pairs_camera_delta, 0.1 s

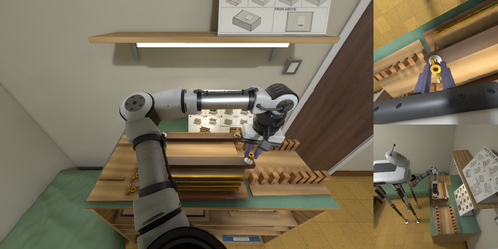R 235 109 477, 0 78 63, -98 -13 16, 20. Base. Head 0 39. Camera 613, 0 -78 -63

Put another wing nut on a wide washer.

position x=+0 y=+5 z=+2 grip=-20
